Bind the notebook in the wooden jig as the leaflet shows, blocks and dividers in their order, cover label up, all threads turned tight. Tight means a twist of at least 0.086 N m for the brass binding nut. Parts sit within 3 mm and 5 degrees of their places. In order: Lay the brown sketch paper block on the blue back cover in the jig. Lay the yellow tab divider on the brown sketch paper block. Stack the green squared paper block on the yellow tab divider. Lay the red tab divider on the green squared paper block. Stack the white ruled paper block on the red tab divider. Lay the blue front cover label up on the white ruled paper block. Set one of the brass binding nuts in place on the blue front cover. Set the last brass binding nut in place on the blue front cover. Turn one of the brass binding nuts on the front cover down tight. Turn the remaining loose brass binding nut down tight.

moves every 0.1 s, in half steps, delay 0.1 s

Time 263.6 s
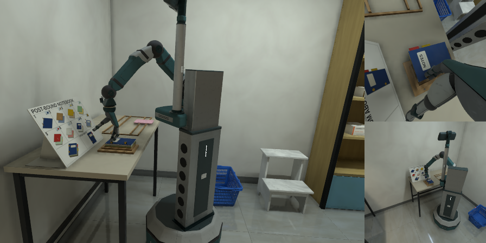C514 R396594536446581476574559533093t516492624i521600626m504601625e459476574

R494514522499592502500
R498514530499616504500i501503499
R502512531499622504500i501505499
R510512528499622502500m501502500
R516512529499622502500i501508498
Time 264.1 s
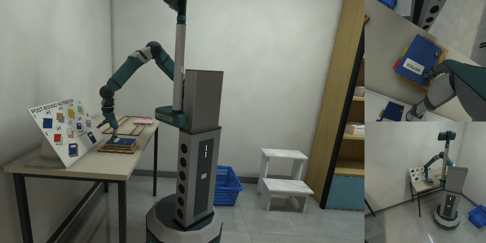C514 R397594544449580531569560460091t516492624i521596627m504600625e458477574

R523512525499622502500i501509497m501502500
R526510520499614502500i501511497m501502500
R519498509500574500500i502512497
R511488503i502513496
R506490498i502512496m500499500
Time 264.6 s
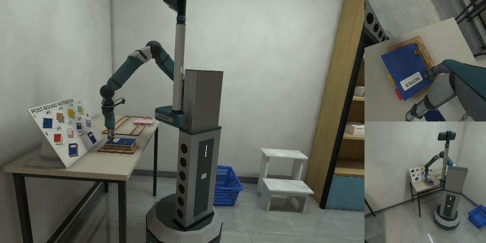C514 R403593549484580558522560423096t516492624i521605625m505602625e458476576

R503498497500500500500i501503499
R500510500i500499500
R501518502500510500500i499497501
R511514503500548500500i499495501
R524512504500592500500i499495501
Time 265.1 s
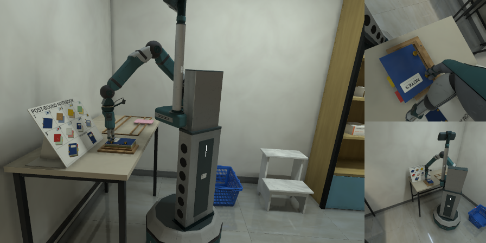C514 R405594549491580559511560421094t516492624i522604625m504599625e458476576

R529510500500616500500i498496501m500502500
R529510494499620498500m500503501
R526508489501620498500m501504501
R524506483501620498500i496499500
R519508478501618498500m503503500
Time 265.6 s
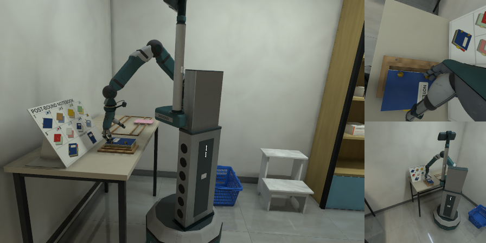C514 R413595544546581537437559449092t516492624i523599626m502601625e459474577

R515506477501610498500i495501499
R508494485501572498500
R504484493501530498500m504502501
R501486498i495500500m504500501
R502496499m504498501
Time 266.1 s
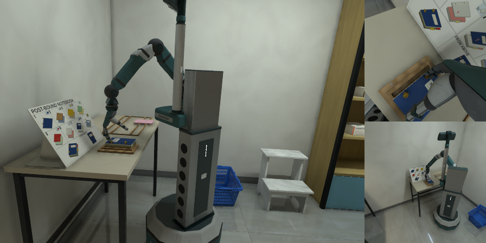C514 R415593540559580509421560488096t516492624i520603625m504605625e461473578

R502510499i498498501m503497500
R503516497500508500500i499498501m502495500
R503514489500546500500m501495500
R502514479501586498500i500502499m501495500
R497512474501608496500i501504499m500494500
